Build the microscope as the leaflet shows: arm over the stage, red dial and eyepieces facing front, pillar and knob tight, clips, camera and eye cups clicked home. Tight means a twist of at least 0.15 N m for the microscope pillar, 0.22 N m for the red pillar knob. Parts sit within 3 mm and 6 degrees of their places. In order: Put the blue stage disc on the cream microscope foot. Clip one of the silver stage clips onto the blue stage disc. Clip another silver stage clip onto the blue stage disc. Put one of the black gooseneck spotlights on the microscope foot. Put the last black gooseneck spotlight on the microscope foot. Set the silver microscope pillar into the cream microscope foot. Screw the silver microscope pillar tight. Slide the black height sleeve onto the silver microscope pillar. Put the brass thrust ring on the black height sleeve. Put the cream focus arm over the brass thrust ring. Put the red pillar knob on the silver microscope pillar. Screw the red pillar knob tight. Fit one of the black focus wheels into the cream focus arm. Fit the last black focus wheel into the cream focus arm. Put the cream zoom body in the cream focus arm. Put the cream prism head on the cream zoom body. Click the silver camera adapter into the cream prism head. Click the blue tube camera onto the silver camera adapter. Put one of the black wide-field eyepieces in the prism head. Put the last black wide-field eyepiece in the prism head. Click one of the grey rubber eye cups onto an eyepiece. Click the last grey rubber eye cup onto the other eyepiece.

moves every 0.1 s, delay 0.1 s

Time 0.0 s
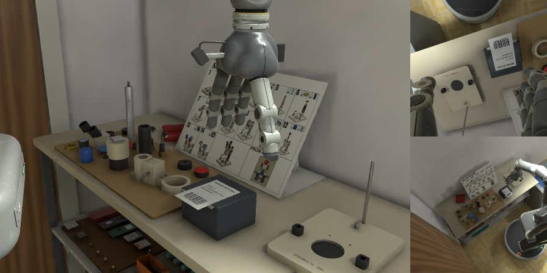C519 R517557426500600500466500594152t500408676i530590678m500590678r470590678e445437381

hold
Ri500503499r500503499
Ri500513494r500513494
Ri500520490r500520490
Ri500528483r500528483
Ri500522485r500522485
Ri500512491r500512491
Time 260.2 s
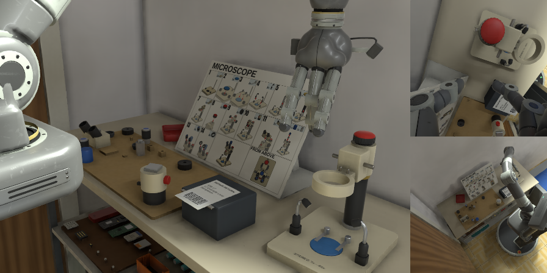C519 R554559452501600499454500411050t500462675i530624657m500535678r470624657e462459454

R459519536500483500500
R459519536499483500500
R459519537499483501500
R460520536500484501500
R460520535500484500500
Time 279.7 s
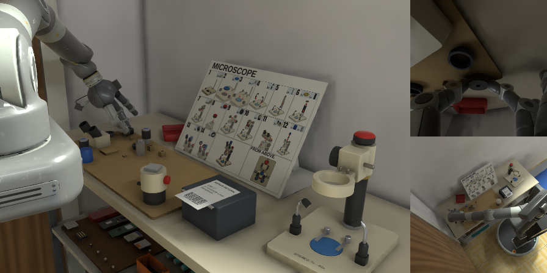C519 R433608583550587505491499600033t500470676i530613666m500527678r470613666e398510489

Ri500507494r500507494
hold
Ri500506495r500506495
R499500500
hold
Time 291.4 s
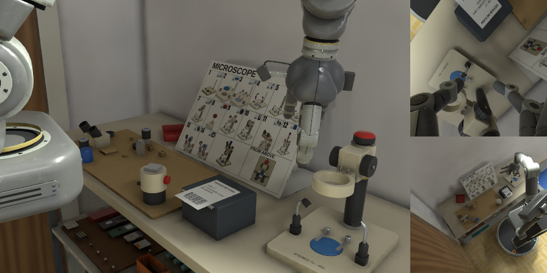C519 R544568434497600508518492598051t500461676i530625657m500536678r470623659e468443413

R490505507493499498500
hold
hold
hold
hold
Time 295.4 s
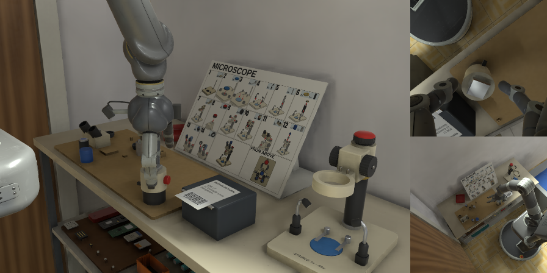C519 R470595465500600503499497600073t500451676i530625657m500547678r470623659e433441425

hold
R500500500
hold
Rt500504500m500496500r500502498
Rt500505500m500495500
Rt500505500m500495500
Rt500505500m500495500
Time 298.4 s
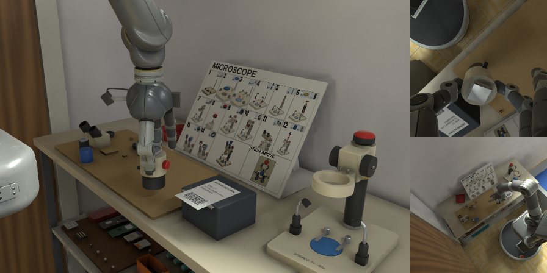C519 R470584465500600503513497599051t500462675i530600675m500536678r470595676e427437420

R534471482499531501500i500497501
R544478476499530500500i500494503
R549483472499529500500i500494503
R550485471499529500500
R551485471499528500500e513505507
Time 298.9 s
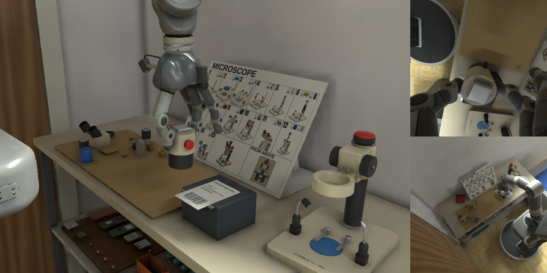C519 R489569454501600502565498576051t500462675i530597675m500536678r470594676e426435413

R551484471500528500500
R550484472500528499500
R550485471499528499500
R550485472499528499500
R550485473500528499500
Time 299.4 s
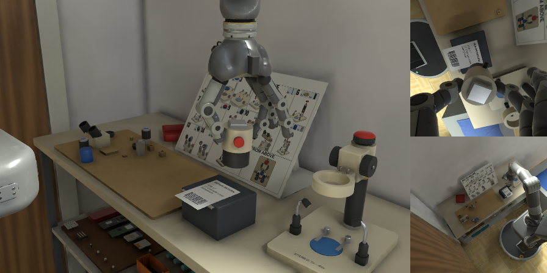C519 R517561438501600501595499531051t500462675i530595676m500536678r470594676e436439417

R550484472500528499500
R550484471500528499500
R548487473500526498500
R543490476500524498500
R533496481500519499500
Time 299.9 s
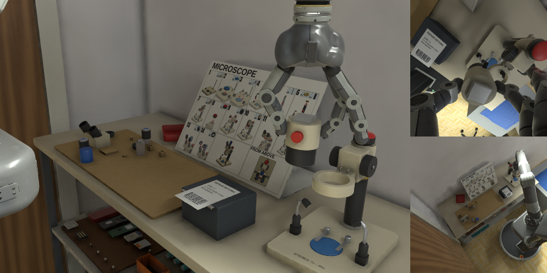C519 R545554423502600499597498477051t500462675i530595676m500536678r470594676e452448421

R522505487500512499500
R511508493500506499500
R503504498
hold
hold
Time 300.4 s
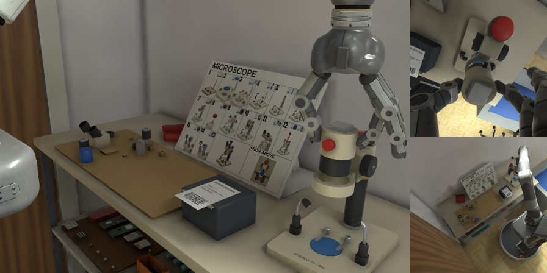C519 R556555416502600499590498457051t500462675i530595676m500536678r470594676e461454422

R500498501
R500499501499500499500
R500502501
R499504501499500499500
R500504501
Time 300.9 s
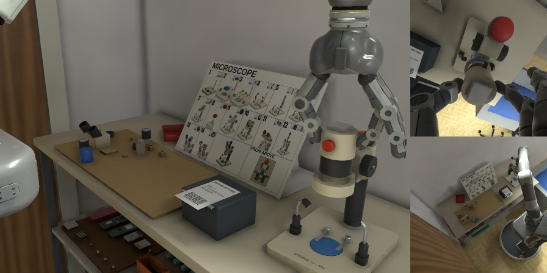C519 R556556417503600498590496457051t500462675i530595676m500536678r470594676e461454423

R500503500
R499504500
R499505500
R500504500
R500504500
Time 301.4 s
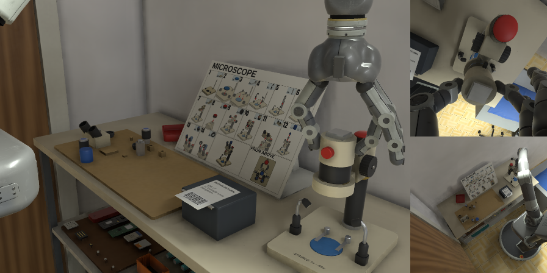C519 R556559417504600498590496457051t500462675i530595676m500536678r470594676e461455423

R500504500
R500504500
R500504500
R499504500
R499504500
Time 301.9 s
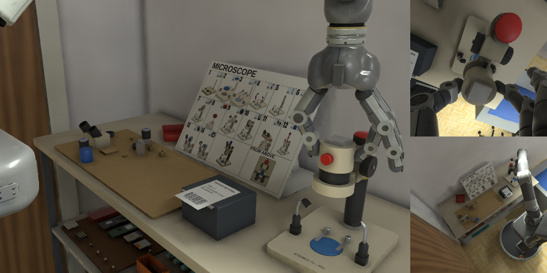C519 R556562417504600498590496457051t500462675i530595676m500536678r470594676e462456424

R500504500
R500504500
R500504500
R500503500
R500503500
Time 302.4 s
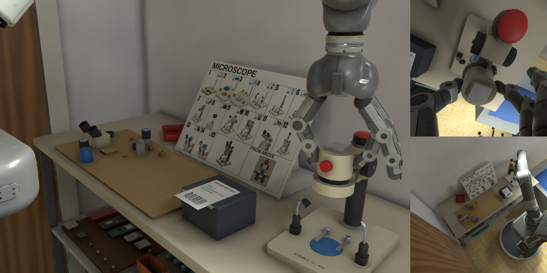C519 R556565417504600498590496457051t500462675i530595676m500536678r470594676e463457424

R500504500
R500503500
hold
hold
R500501500t500516496m500474493
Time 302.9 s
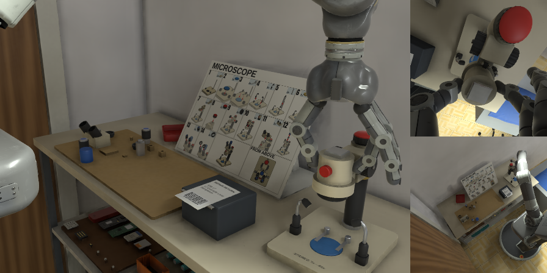C519 R556567417504600498590496457051t500462675i530595676m500536678r470594676e464458425

Rt500499500m500499500
Rt500498500m500501500
Rt500498500m500502500
Rt500497500m500503500
Rt500492500i500508496m500507500r500509496
Rt500490500i500517491m500509500r500517491
Rt500493500i500520488m500506500r500517491
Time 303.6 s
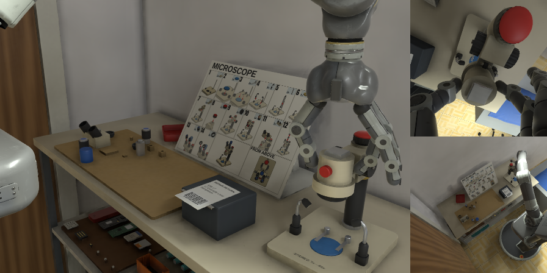C519 R556568417504600498590496457060t500457675i530596676m500541678r470596676e464458425

Ri500519487r500516489
Ri500513490r500514489
R499491500i500509493r500511491
R499477500i500505496
R496463504500499500500r500504497
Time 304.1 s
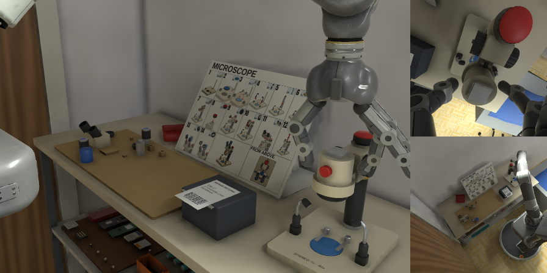C519 R556566417504600498590496457073t500451675i530622660m500547678r470621660e463457424

R489454511500497500500i500501499e478484499
R479462522499495500500e472482502
R467484534499493501500e470483504
R459502541500491501500i500502498e470485505
R458510543500490501500
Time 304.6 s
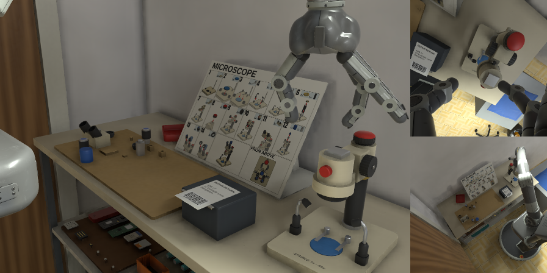C519 R547549426505600498593495464073t500451675i530623659m500547678r470625657e450448424

R458512542500490501500
R458513542500490501500
R458513542500491501500
R458513542500491501500
R458513542500490501500
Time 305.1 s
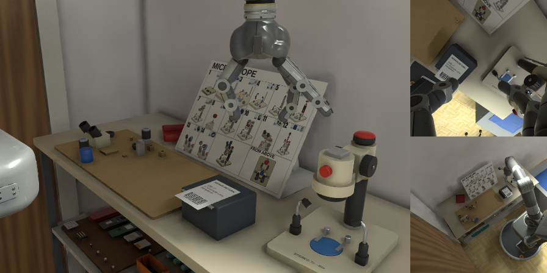C519 R524555450504600499598496482073t500451675i530623659m500547678r470625657e436442426

R458513542500490501500
R458513542500491501500
R458513542500491501500
R458513541501490500500
R459513541501490500500
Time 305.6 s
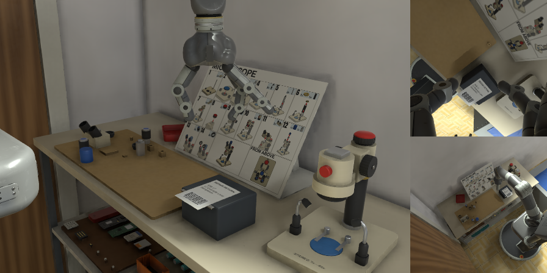C519 R500563473503600499600497500073t500451675i530623659m500547678r470625657e426441430

R458513541500491501500
R459513542500491501500e486507518
R458513542501490501500
R458513541501490500500
R459513542501491500500
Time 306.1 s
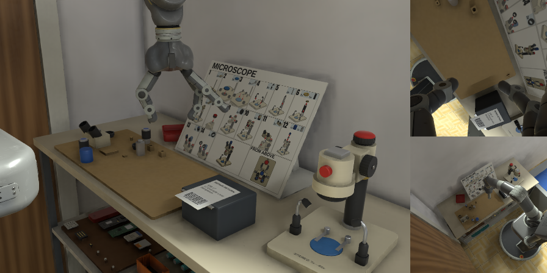C519 R477570496503600499598497519073t500451675i530623659m500547678r470625657e419444438

R459513542501491500500
R458512542501491500500
R458512541501490500500
R459513541500490501500
R459514542500490501500
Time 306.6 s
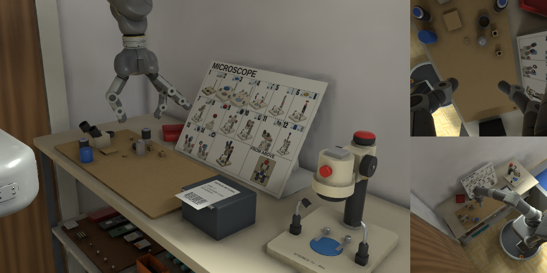C519 R454577520503600500593497536073t500451675i530623659m500547678r470625657e412451449

R459513542501491500500
R458512541502491500500
R458513541501490500500
R459513541501490500500
R461514539501491501500e484528520
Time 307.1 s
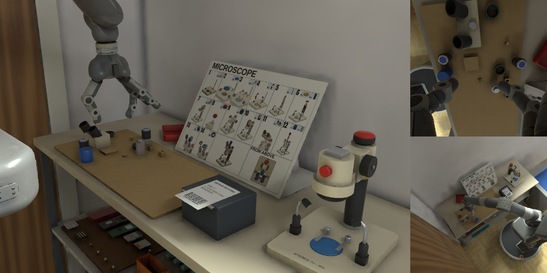C519 R431585543503600501585497553073t500451675i530623659m500547678r470625657e404464462

R466514534501493500500e486529519
R474516526501494500500e491525515
R484518516
R493514508501498500500
hold
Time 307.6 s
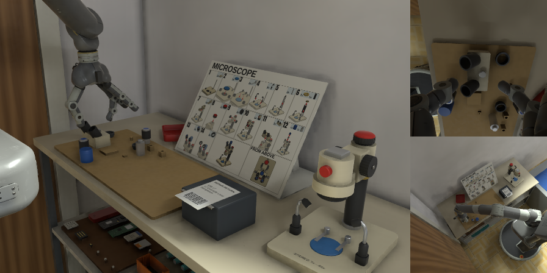C519 R414593559503600501577497563073t500451675i530623659m500547678r470625657e398479472

R500500500
hold
R501500500
hold
hold
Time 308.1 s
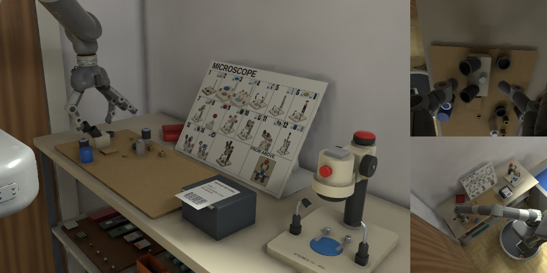C519 R414595560503600502577497564073t500451675i530623659m500547678r470625657e398480473

hold
R501500500
hold
hold
hold
R500513500t500503500i500501499m500496500
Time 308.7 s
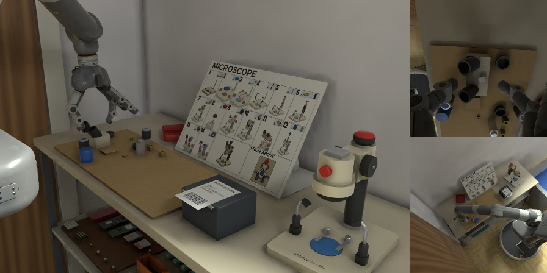C519 R414595560503600502577497564073t500451675i530623659m500547678r470625657e398480473

R500526501t500513499i500499501m500480497r500497503
R500528501t500504500i500502498m500495499r500499500
R500520500501500500500t500516498i500499500m500479496r500497502
R500510499t500497501i500503497m500508502r500502498
R500503500i500505496m500509502
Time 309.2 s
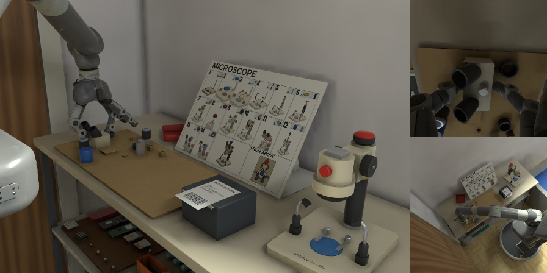C519 R414606561503600502577497564047t500461675i530620661m500531676r470622659e399486476

Rt500493501i500505496m500513502
Ri500504496m500506500
Ri500501499m500502500
hold
Rm500499500
R499499499
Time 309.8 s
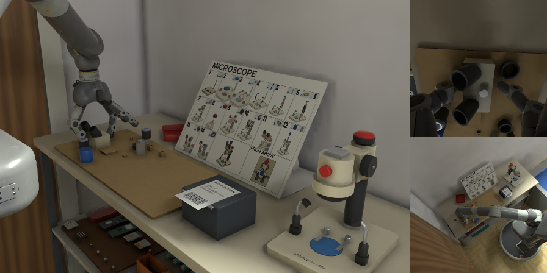C519 R414607561503600502577496564066t500455676i530625657m500544678r470625657e399486476

hold
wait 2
Rt500504500m500496500
Rt500505500m500495500
Rt500505500m500495500
Rt500505500m500495500
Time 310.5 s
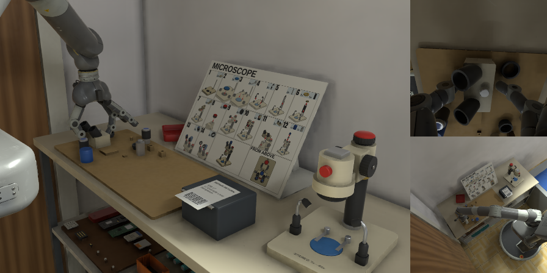C519 R414606560503600502577496564060t500457676i530625657m500540678r470625657e398486476

Rt500505500m500495500
Rt500505500m500495500
Rt500505500m500495500
Rt500501500m500495500
Rt500501500m500498500
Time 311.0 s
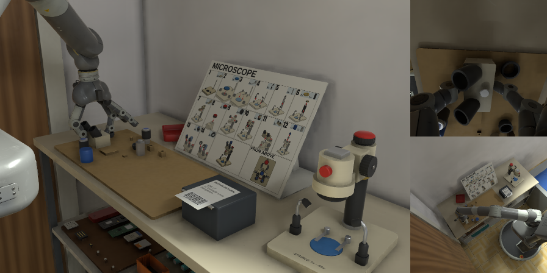C519 R414606560503600502577496564047t500463676i530625657m500534678r470625657e398486476

Rt500513497i500496503m500481495r500496503
Rt500525492i500493506m500465486r500493506
Rt500533488i500493506m500454478r500493506
Ri500492506r500492506
Rt500532488i500492506m500454478r500492506
Ri500492506r500492506
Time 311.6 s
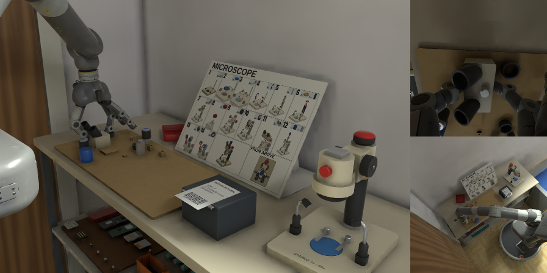C519 R414607560503600502577496564043t500465675i530616664m500531678r470616664e398486476

Ri500492505r500492505
Ri500492505r500492505
R501497500i500492505r500492505
R501488500i500492505r500492505
R502476498r500492504
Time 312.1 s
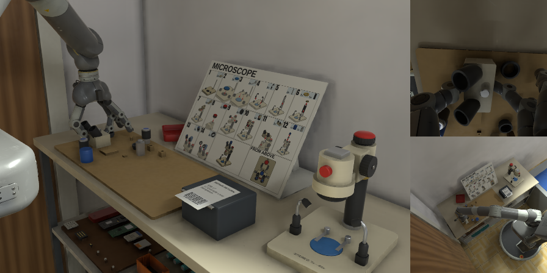C519 R414606560503600502577496564043t500465675i530604672m500531678r470604672e398486476

R508463491
R518457482
R529463471r500497501
R537475463499499500500
R541483459
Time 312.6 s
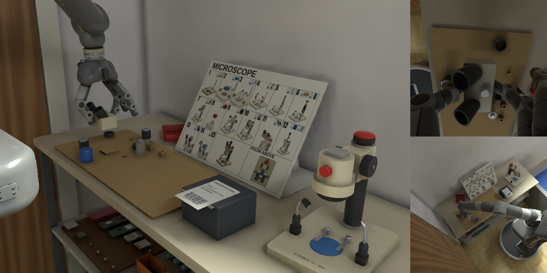C519 R424588551503600503577496564043t500465675i530599675m500531678r470596676e401471467

R541486458
R541486458499499500500
R542486458
R542487458
R542487458
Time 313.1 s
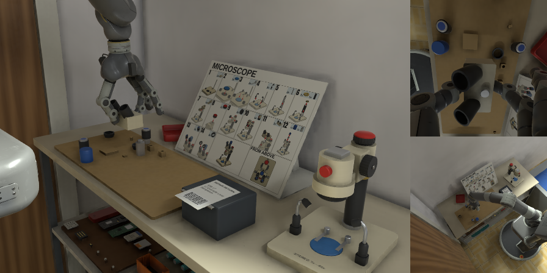C519 R447580528503600503575496565043t500465675i530599675m500531678r470595676e411455453

R542486458499499500500
R542486458
R542487459
R542487459e512489480
R541487459500499500500e511490481
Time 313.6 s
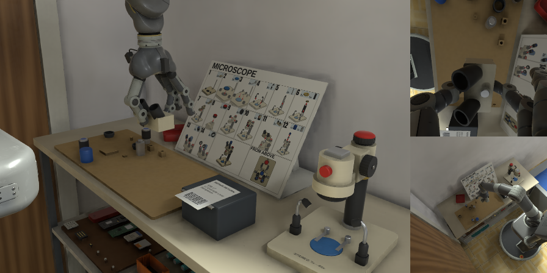C519 R470574504503600503575496566043t500465675i530599675m500531678r470595676e421446440

R541487458
R542486458499499500500
R542486459
R541487459
R541487458
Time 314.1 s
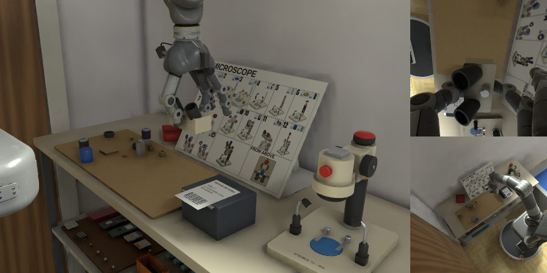C519 R493567481502600503573497568043t500465675i530599675m500531678r470595676e428441429

R541486458500499500500
R542486459
R542487459
R541487459499500500500
R541487459
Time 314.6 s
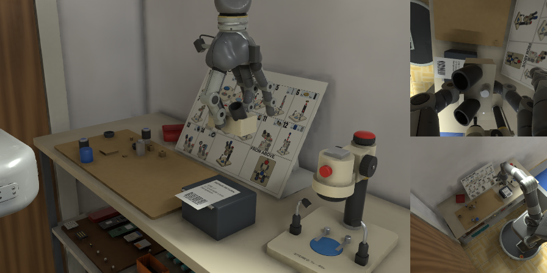C519 R516560458502600503573497569043t500465675i530599675m500531678r470595676e436440421

R542487458
R542487458500499500500
R541487459
R541487459500499499500
R540487459
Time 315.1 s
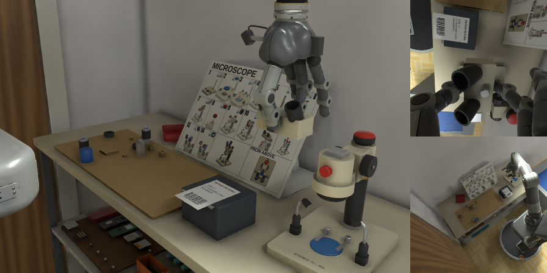C519 R539553435501600503572497570043t500465675i530599675m500531678r470595676e448443416

R537489462e523513496
R532494468499500500500e522514497
R523503478e518511496
R514510486e513508498
R505507494500500499500
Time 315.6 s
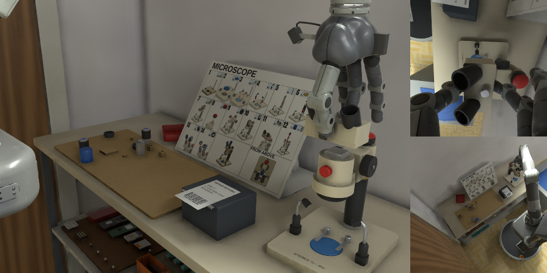C519 R556551418501600502571498570043t500465675i530599675m500531678r470595676e460450413

R501501499
hold
hold
hold
R499501500
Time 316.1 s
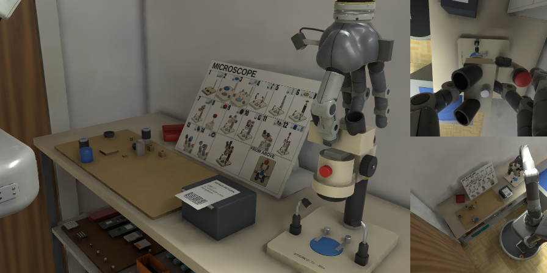C519 R557553417502600502571497570043t500465675i530599675m500531678r470595676e462451412

R498502500
R498503500
R498503500500500499500
R499504500
R500504500
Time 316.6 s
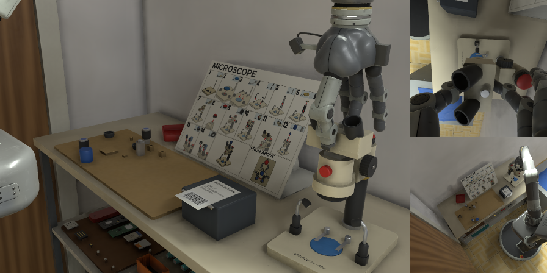C519 R556555417503600502571496570043t500465675i530599675m500531678r470595676e461451413

R500504500
R500503499
R499503500
R499503500
hold
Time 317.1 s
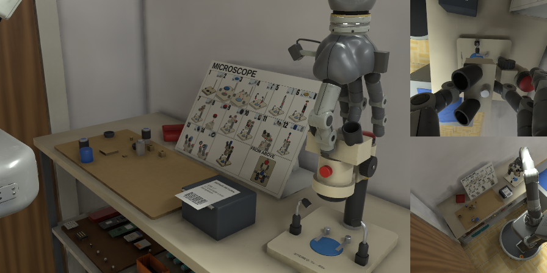C519 R556557417503600502571496570043t500465675i530599675m500531678r470595676e462451413

hold
R500500499500499500500
R501500499500498500500
R502499499500498500500
R502499498500498500500
hold
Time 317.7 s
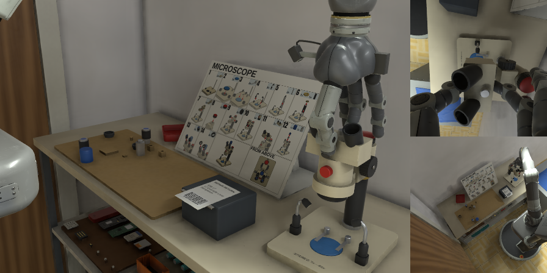C519 R556558417503600502570496572043t500465675i530599675m500531678r470595676e462452412

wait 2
R500501499t500516496m500475492
Rt500501500m500499500
Rt500498500m500501500
Rt500497500m500502500
Rt500497500m500502500
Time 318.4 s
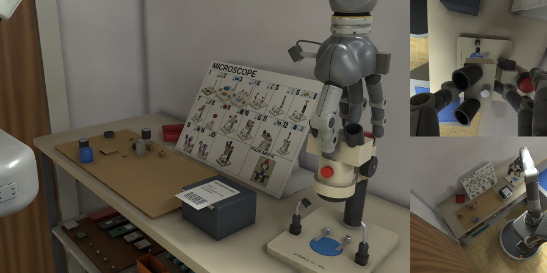C519 R556558416503600503569496572046t500464676i530599675m500534678r470595676e463451412

R500500500t500492500i500507496m500508500r500508496
Ri500514491m500509500r500516491
Rt500495500i500515491m500506500r500517491
Ri500514490r500516490
Ri500513490r500513490
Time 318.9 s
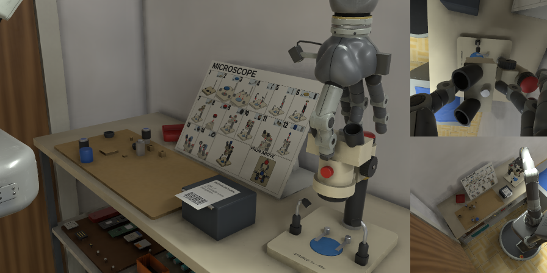C519 R556558416503600502569496572062t500456676i530611668m500542678r470608669e463452412

R500492500i500510492r500511491
R500478500
R499463501
R497452504500501500500i500501499r500502498
R488457514500503501500
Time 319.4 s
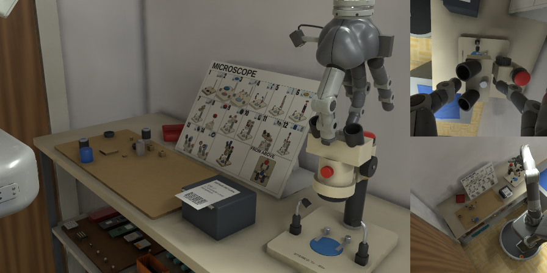C519 R556549416503600502569496572063t500456676i530624658m500542678r470623658e460449411

R475475529499507501500
R467496539499509501500i500502498
R464511542500509501500
R464518541500510500500
R463520541500510500500
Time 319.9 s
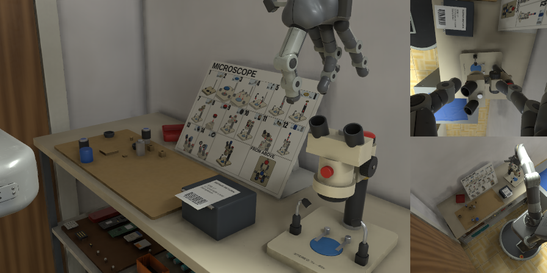C519 R543539432503600502578496563063t500456676i530623659m500542678r470624657e447442414

R463520542500509500500
R464520542500509500500
R464520542500510501500e484499515
R463519541500510501500e485501516
R463520541500509500500e485501515
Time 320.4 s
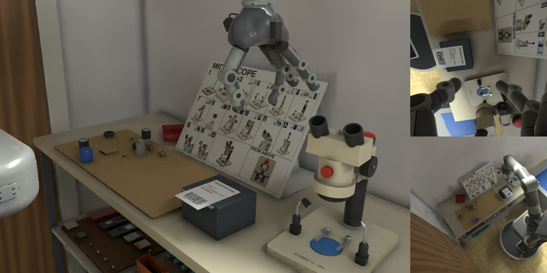C519 R523550455504600501588496547063t500456676i530623659m500542678r470624657e437440420

R464520541501509500500
R464519541501509500500
R464519541500510500500
R464519542501510500500
R464520542501509500500
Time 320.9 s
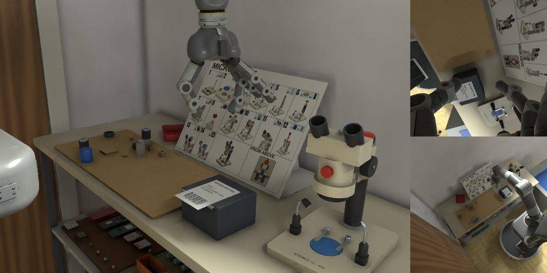C519 R503561478504600500596496529063t500456676i530623659m500542678r470624657e430442430

R464520541501509500500
R463520541500509500500
R464519541500509499500
R464519541501510499500
R464519541501510500500
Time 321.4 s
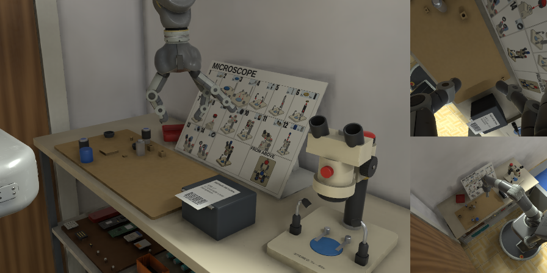C519 R483572501505600499599496511063t500456676i530623659m500542678r470624657e422448443

R464520541501509500500
R464520541501509500500e480521526
R464519540501509500500
R466519538501509500500
R471520533501508500500
